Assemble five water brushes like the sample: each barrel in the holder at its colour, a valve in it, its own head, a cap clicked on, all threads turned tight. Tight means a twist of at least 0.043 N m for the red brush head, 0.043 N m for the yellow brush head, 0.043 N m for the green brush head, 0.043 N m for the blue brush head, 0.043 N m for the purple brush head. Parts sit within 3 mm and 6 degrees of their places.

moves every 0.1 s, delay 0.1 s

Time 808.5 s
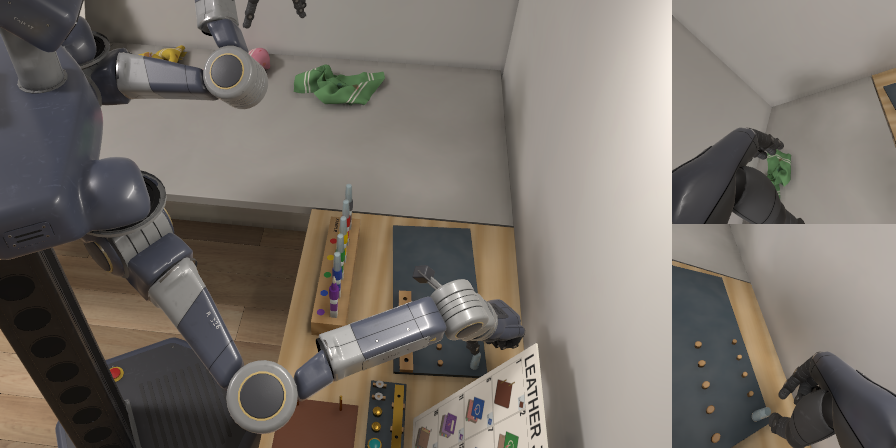C546 R566740408500600500580500560009t515530624i515564625m506543574r490540566l478539559e477696358 L470665555500600500409500459096t515512623i521394624m504394625r487393622l472396602e457658489

R496518500
R498519500
R499514500
R499509500
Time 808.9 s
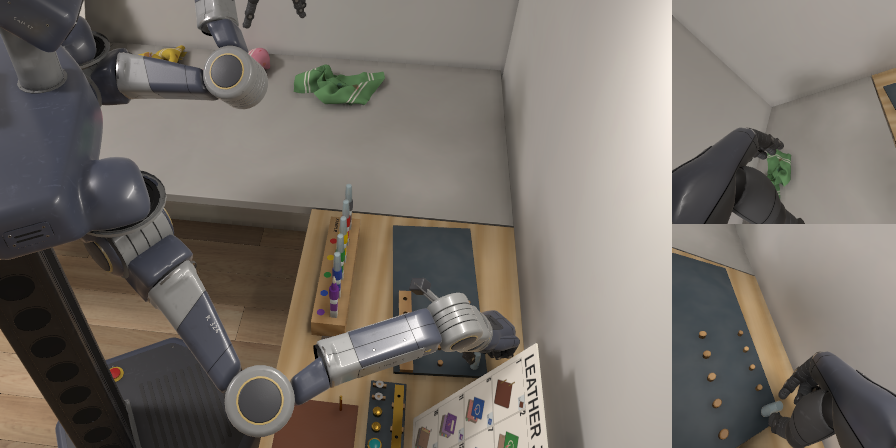C546 R565748408500600500580500560009t515530624i515564625m506543574r490540566l478539559e475700358 L470665555500600500409500459096t515512623i521394624m504394625r487393622l472396602e457658489

R499504500
hold
hold
Rt500504500i501496500
Rt500505500i501495500
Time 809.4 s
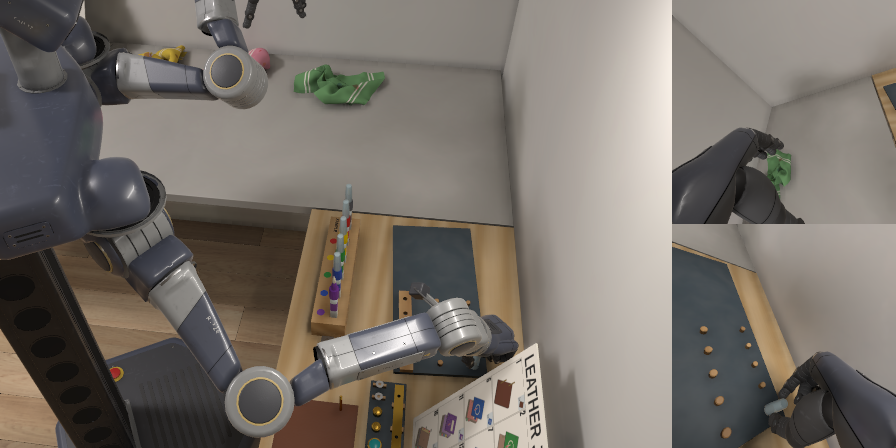C546 R565750408500600500580500560009t515530624i515564625m506543574r490540566l478539559e475701359 L470665555500600500409500459096t515512623i521394624m504394625r487393622l472396602e457658489

hold
Rt500504500i500495500
Rt500502500i500497500
Rt500503499i500496499
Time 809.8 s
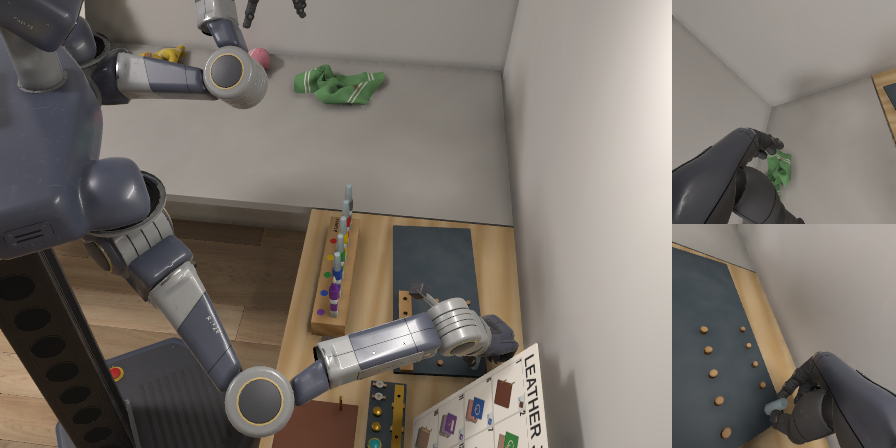C546 R565750408500600500580500560003t515534625i516560626m506543574r490540566l478539559e475701359 L470665555500600500409500459096t515512623i521394624m504394625r487393622l472396602e457658489

Rt500508497i501492497m500500497r500501498l501500498
Rt501511496i502489496r500500497
Ri502490496m500500497l501501497
Rt502512497i502490497m500500497r500500497
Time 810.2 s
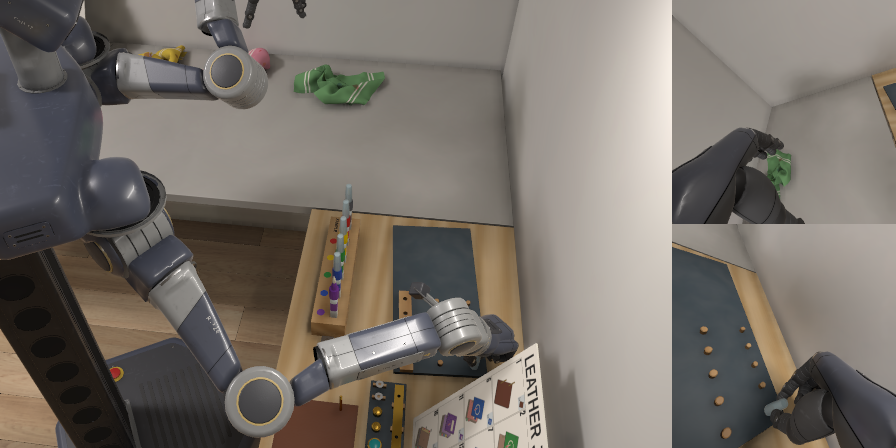C546 R565750408500600500580500560001t515535624i516558625m506543572r491540564l479539558e475701359 L470665555500600500409500459096t515512623i521394624m504394625r487393622l472396602e457658489

Rm500500497r500500497l500500498
Rm500500497l500500498
Ri501489496m500500497r499500497l500500498
R499498501
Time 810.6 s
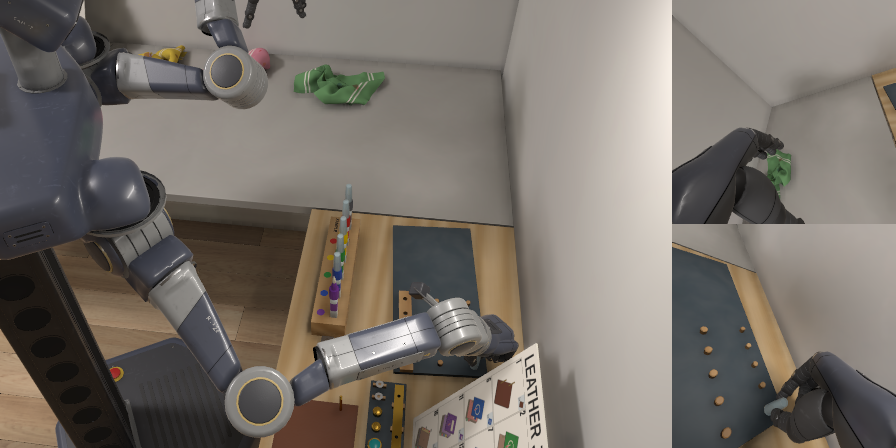C546 R565750408500600500580500560000t515536624i516559626m507544569r491540561l479540555e475701359 L470665555500600500409500459096t515512623i521394624m504394625r487393622l472396602e457658489

R499493501t501510497m500500497r500501497l500501498
R497487501e502492497
R491481503t501511496m500500497r500501498l500501498e499490493
R483476507
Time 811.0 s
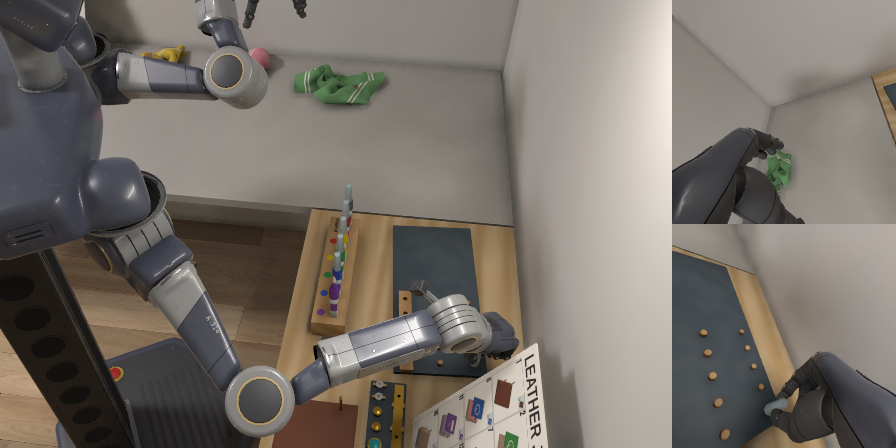C546 R565747408500600500580500560001t515535624i516558625m507544565r490541558l479541552e475700358 L470665555500600500409500459096t515512623i521394624m504394625r487393622l472396602e458658489

R472472511500501500500
R464470514m500501499r500501499l500501499
R460471516500501500500
R459473517500502501500e489492487
